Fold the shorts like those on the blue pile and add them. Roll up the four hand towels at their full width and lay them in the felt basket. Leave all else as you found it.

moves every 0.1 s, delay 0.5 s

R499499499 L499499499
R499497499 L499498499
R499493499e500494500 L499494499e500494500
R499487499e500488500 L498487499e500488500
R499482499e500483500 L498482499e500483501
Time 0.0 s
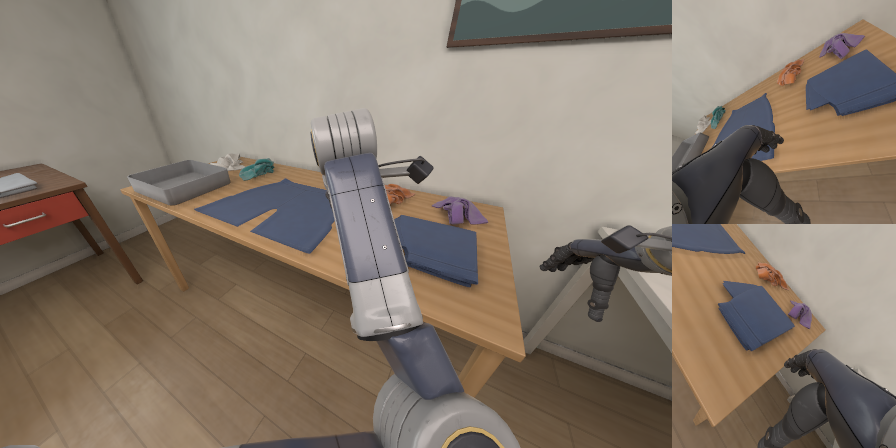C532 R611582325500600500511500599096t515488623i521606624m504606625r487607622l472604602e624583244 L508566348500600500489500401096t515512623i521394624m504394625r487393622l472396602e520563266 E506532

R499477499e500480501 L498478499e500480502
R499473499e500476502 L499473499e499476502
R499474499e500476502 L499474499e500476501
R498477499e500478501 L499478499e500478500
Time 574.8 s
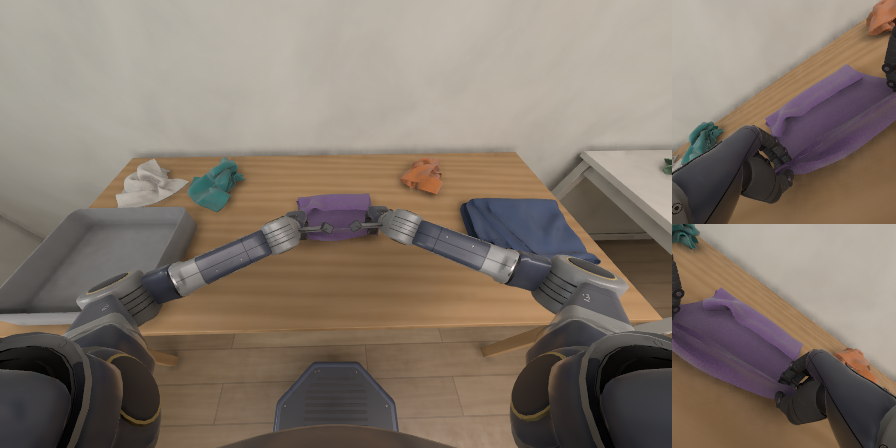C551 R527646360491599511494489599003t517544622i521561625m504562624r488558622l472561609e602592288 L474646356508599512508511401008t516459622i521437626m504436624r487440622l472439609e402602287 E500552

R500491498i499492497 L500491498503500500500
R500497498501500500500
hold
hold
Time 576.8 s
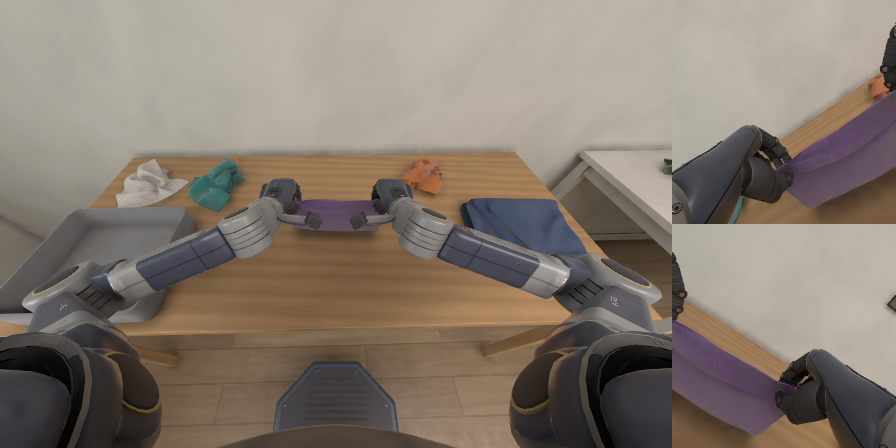C551 R526605352490590543500457590002t517545621i521561625m504562625r488557622l473559609e606588286 L473606352510590543498543410007t517458621i521436626m504436624r487441621l472439609e393592286 E500552

R500472485504501500500 L500472486504499500500
R500472485503501500500e497485511 L500472484503499500500
R500472485503500500500e497483510 L500472484503500500500
R500472484504500500500e496484510 L500471485504500500500
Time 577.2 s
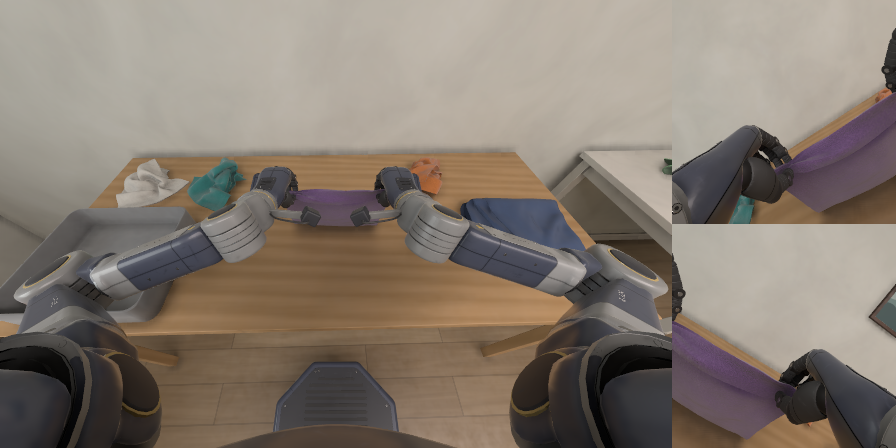C551 R526595348490587549500451587002t517545621i521561625m504562625r488557622l473559609e606584288 L473595349511587548499549413007t517458621i521436626m504436624r487441621l472439609e393587288 E500552

R500472484504500500500e493484511 L500471484504500500500
R499472484503500500500e494482512 L500472484503500500500
R499472484503500500500 L500473485503500500500
R500474485 L500475485
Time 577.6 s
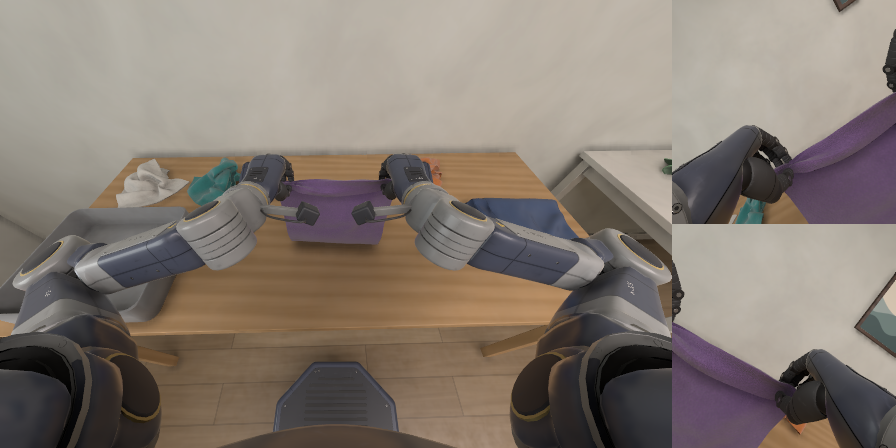C551 R526581342490583555501445584002t517545621i521561625m504562625r488557622l473559609e605579292 L473581342511583554500555416007t517458621i521436626m504436624r487441621l472439609e394582293 E500552

R500478485501500500500e495476508 L500478485501500500500t500493498e505473509
R500479486e499468504 L500479486501499500500e501466507
R500479486501501500500e500465501 L500478485e500463504
R500478485e499465499 L500478485501500500500e499463501
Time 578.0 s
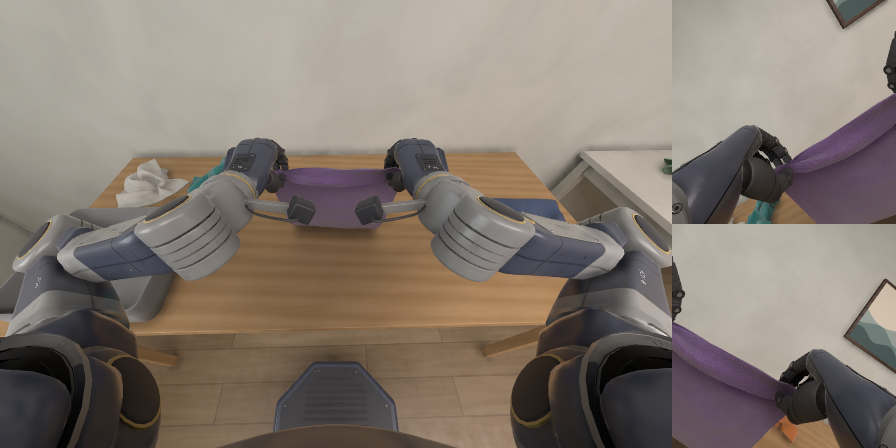C551 R526568336490580559501441581002t517545621i521561625m504562625r488557622l473559609e603572297 L473568336511580559500559419006t517457621i521436626m504436624r487441621l472439609e396575298 E500552

R500480486501500500500e501469496 L500480487r500501500e498469497
R500488491e502483496 L500488491m500503500e499482498
hold
Lt500492497
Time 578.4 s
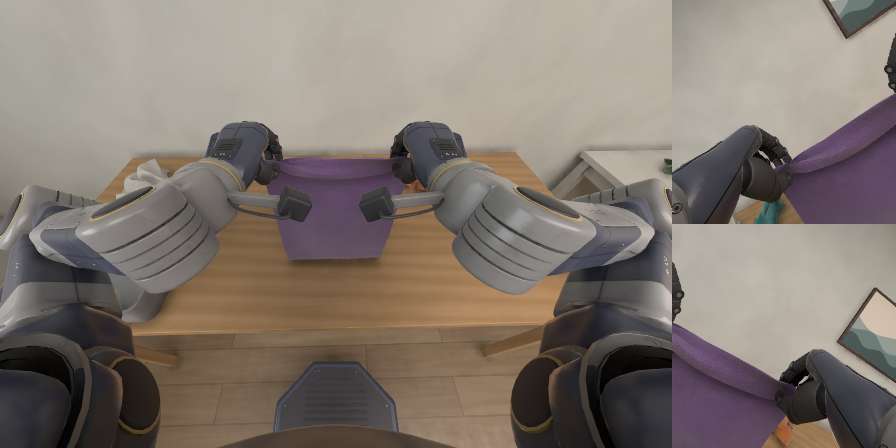C551 R526558330490579560501439580002t517545621i521561625m504562625r488557622l473559609e601560301 L473558330511579560501561420006t517457621i521436626m504436624r487441621l472439609e398563302 E500552

Lm500503499l500501500
hold
L500499498501500500500i499511497
hold
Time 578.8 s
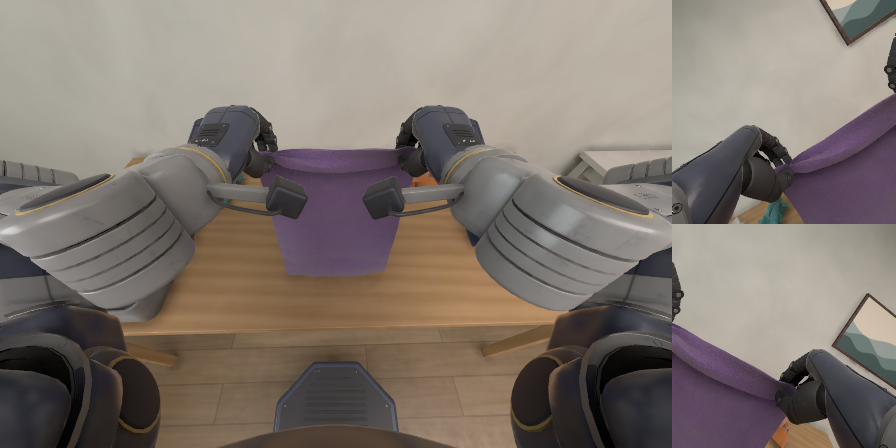C551 R526552326491578561502438579002t517545621i521561625m504562625r488557622l473559609e601548300 L473552326511579561501561421006t517457621i521436626m504436625r487441621l472439609e399551302 E500552

Lm500503499
Lr500501500
Lt500491497
Lm500503499
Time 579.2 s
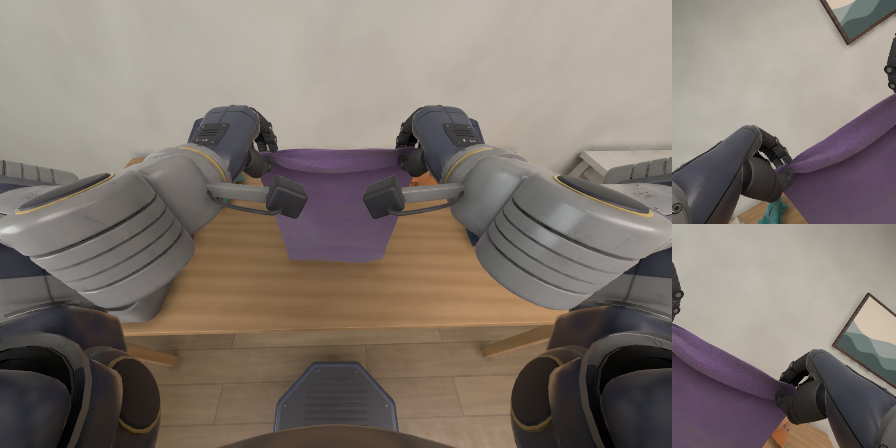C551 R526552326491578561502439579002t517545621i521561625m504562625r488557622l473559609e601548300 L473552326511579561501561421006t517458622i521437626m504437625r487442621l472440609e398550302 E500552

hold
Lm500504499l501501500
R500507499e506498495 L500508499e494499494
R500520499499500500500e512492487 L500521499499500500500e486494487
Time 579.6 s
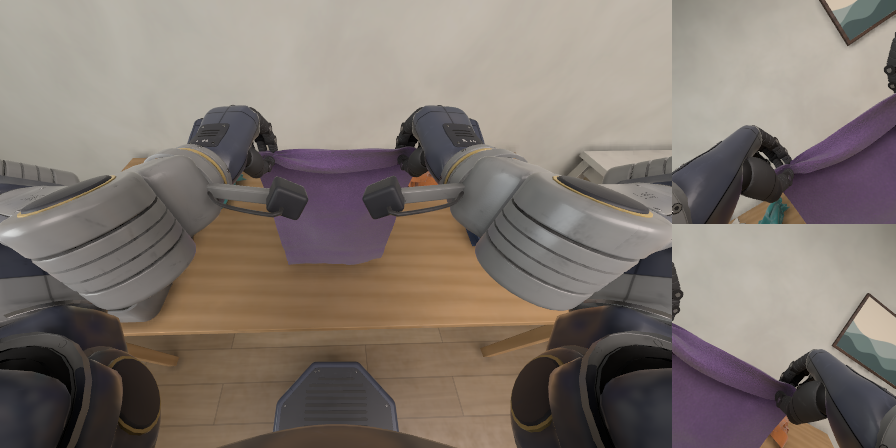C551 R526552326491578561502439579002t517545621i521561625m504562625r488557622l473559609e601548300 L473552326511578561501562421006t517458622i521437626m504437625r487442621l472440609e398550302 E500552

R500523508498500500500e517491481 L500523508498500500500i499511496r500501500e482491482
R500516522498500500500e516500484 L500516522497500500500e483500484
R501512531498500500500e511511490 L500512531497501500500e488512489
R501514534497499500500e507521496 L500514534498501500500e492518493
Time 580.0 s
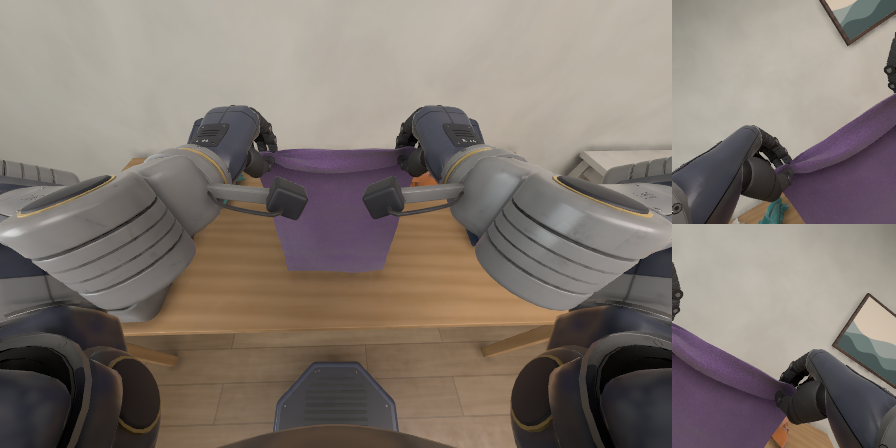C551 R526552326490578561502439579002t517545621i521561625m504562625r488557622l473559609e601548300 L473552326511578561501562421006t517458622i521437626m504437625r487442621l472440609e398550302 E500552

R500516531e504524500 L500515531499500500500t501490496e497522498
R500515524499500500500 L500514524499500500500e499522501
R500513519 L500514519
R500513518500500500500 L499513518499500500500
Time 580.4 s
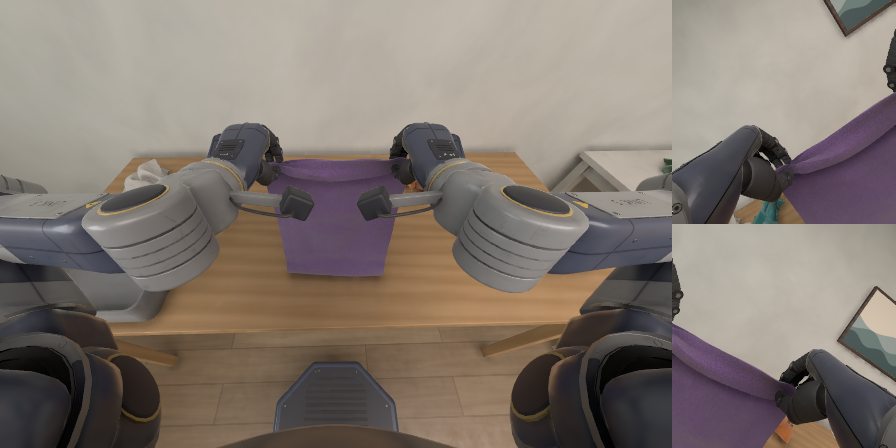C551 R526561332491580559502441581002t517545621i521561625m504562625r488557622l473559609e606545294 L473561333510580559500559419006t516458622i520437626m503437625r487443622l473441609e392548297 E500552

R500516521499500500500 L499516520
R500522524e500513500 L500522524499500500500e499514499
R500525526499500500500e500514500 L500526526e502514500
R500526526499500500500e498515501 L500526526499500500500e502514501
